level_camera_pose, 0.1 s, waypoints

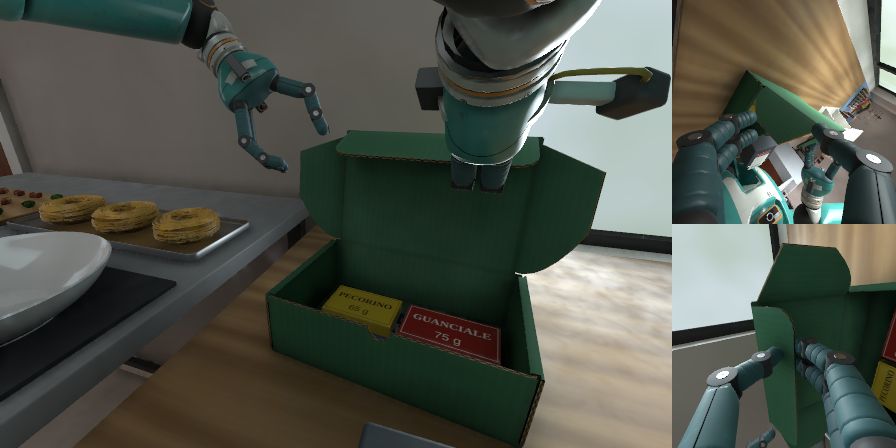R 146 45 309, 39 47 79, -21 88 -42, 2, tips 0 -9 144, 12 9 148, -12 10 148. L -53 50 445, 64 70 -31, 77 -60 22, 60, tips 0 40 145, 12 -38 147, -12 -38 147. Base. Head 21 21. Camera 260, 0 36 93, 100 0 0
R536511327539547579479588458002t500500500i500500500m500500500 L487512361564570469577440522060t500500500i500500500m500500500 B500500500 E500500

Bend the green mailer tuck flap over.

R537510326537553576477585453000t500499500i500501500m500501500 L487513362563571468577440521060t500500501 E499500
